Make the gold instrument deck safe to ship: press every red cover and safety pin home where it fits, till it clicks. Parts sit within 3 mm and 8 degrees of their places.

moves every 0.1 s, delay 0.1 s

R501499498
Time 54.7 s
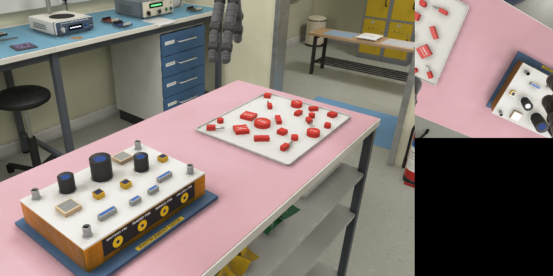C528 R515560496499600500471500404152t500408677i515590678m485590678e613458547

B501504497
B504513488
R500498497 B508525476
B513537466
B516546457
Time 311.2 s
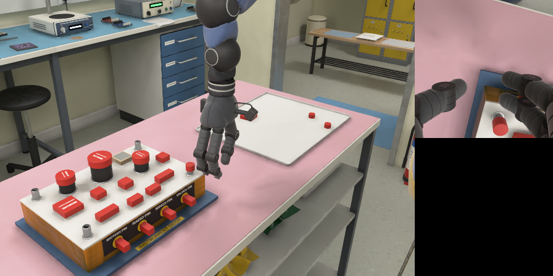C528 R512622466498600498449497414042t500467677i515532678m485531678e579489538

R535497548
R536497549e559493520
R536498549
R535498549
R536499550501501499500e559496511
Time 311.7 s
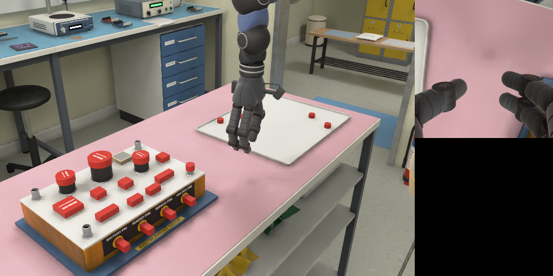C528 R531621494498600498449498414042t500467677i515532678m485532678e612486549

R535498550e557495508
R535499549e555497505
R535500549e552499502
R536501550e551501500
R535499550501500499500e551502499
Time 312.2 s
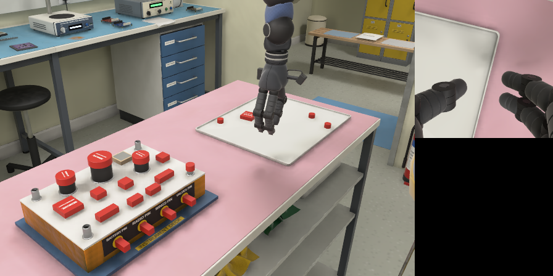C528 R549622519499600499449498414042t500467677i515532678m485532678e636484551

R535500548e551513497
R536503549
R537503550
R535503549
R535504549e531502493
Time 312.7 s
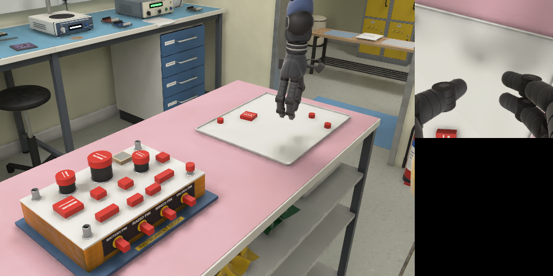C528 R568623546499600499449499414042t500467677i515532678m485532678e662488549

R535504549501501499500e526501495
R534505549e520502495
R533508547e516503496
R532510545e512504497
R528512537
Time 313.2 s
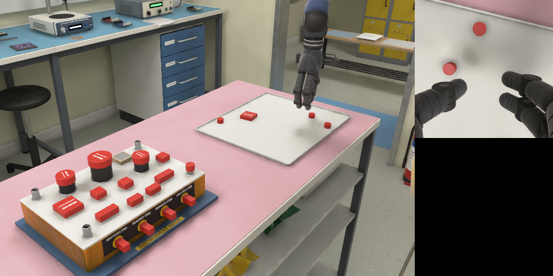C528 R587628573500600499448499415042t500467677i515532678m485532678e676489546

R521513529502500500500
R512514515
R505512505
R501506500
hold
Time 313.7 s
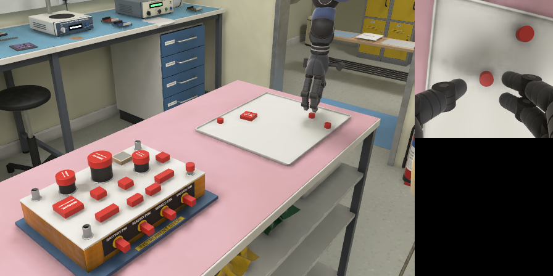C528 R595635584500600500448500415042t500467677i515532678m485532678e678491545

hold
hold
hold
hold
R499505499t500505500i500495500m500495500
R498511498
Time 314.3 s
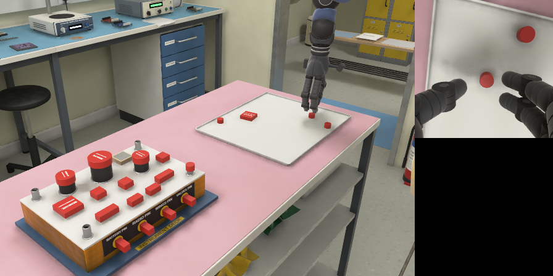C528 R595636584500600500448500415042t500467677i515532678m485531678e678492545

R498515498t500505500m500495500
R499514499t500505500i500495500m500495500
R501510499t500505500i500495500m500495500
R501505498t500505500m500495500
Rt500505500i500495500m500495500
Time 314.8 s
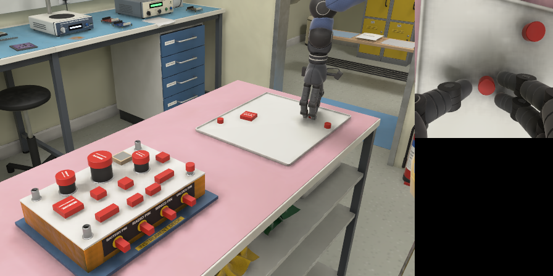C528 R594643585500600500448500415026t500475677i515524678m485524678e675494546

Rt500505500i500495500m500495500
Rt500506500m500495500
Ri500495500m500495500
Rt500507499i500495500m500495500
R500501497t500507499i500495500m500495500
